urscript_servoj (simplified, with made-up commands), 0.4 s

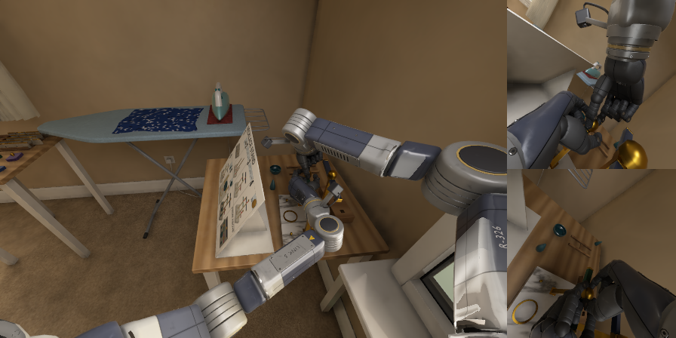R joints 15 99 -98 63 66 -84 54, 638 -142 931, -15 -29 -95, 98 -20 -9, 9, tips 15 30 124, 15 63 125, 6 44 69, -10 40 61, -21 40 55. L joints -41 44 -16 56 -70 -68 159, 635 -144 926, 89 -42 -18, -44 -90 -8, 18, tips 15 -24 124, 16 -70 126, 7 -44 74, -10 -41 66, -22 -39 59. Torso joints 491. Base. Head 4 39. Camera 120 5 1363, 77 6 -64, 7 -100 0
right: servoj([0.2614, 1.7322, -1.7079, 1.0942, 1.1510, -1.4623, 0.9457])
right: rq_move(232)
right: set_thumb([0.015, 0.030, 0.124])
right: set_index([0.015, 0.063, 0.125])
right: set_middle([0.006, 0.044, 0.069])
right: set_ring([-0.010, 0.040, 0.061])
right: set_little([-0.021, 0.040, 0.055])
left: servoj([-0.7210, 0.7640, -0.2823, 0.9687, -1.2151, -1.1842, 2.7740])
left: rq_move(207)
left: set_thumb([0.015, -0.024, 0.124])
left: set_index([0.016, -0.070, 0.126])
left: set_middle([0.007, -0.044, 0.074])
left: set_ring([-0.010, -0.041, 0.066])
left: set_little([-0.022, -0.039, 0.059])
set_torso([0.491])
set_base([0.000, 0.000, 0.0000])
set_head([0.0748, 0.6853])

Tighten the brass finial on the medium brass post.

right: servoj([0.2611, 1.7333, -1.7074, 1.0944, 1.1503, -1.4632, 0.9463])
right: rq_move(255)
right: set_thumb([0.019, 0.064, 0.109])
right: set_index([0.022, 0.031, 0.109])
right: set_middle([0.006, 0.044, 0.064])
right: set_ring([-0.010, 0.041, 0.057])
right: set_little([-0.021, 0.041, 0.052])
left: servoj([-0.7193, 0.7604, -0.2827, 0.9710, -1.2161, -1.1832, 2.7753])
left: set_index([0.015, -0.070, 0.126])
left: set_ring([-0.010, -0.041, 0.065])
left: set_little([-0.021, -0.039, 0.059])
set_base([0.000, 0.000, 0.0002])
